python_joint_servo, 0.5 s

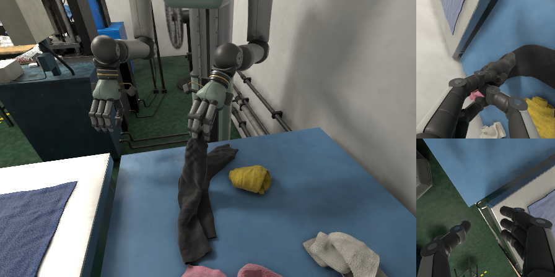R joints 1 2 -14 110 -9 -88 15, 525 -126 982, 37 6 -93, 92 14 37, 50, tips 0 -35 145, 23 32 146, 0 33 147, -23 33 146. L joints -14 2 -1 122 -12 -59 7, 540 194 1029, 74 -11 -66, -66 10 -75, 0, tips 0 -3 140, 23 8 141, 0 -16 149, -23 11 141. Torso joints 936. Base. Camera 958 381 1378, -73 -28 -62, -34 94 -2
right.servo_j([0.013, 0.036, -0.248, 1.921, -0.154, -1.543, 0.254])
right.gripper.move(0.050)
right.move_thumb(0.000, -0.035, 0.145)
right.move_index(0.023, 0.032, 0.146)
right.move_middle(0.000, 0.033, 0.147)
right.move_ring(-0.023, 0.033, 0.146)
left.servo_j([-0.245, 0.040, -0.023, 2.124, -0.206, -1.024, 0.123])
left.gripper.move(0.000)
left.move_thumb(0.000, -0.003, 0.140)
left.move_index(0.023, 0.008, 0.141)
left.move_middle(0.000, -0.016, 0.149)
left.move_ring(-0.023, 0.011, 0.141)
torso.move(0.936)
base.move(0.000, 0.000, 0.000)

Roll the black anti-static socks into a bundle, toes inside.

right.move_index(0.023, 0.033, 0.146)
right.move_middle(0.000, 0.033, 0.146)
left.servo_j([-0.259, 0.049, -0.046, 2.144, -0.171, -1.042, 0.107])
left.gripper.move(0.001)
left.move_thumb(0.000, -0.015, 0.132)
left.move_middle(0.000, 0.007, 0.140)
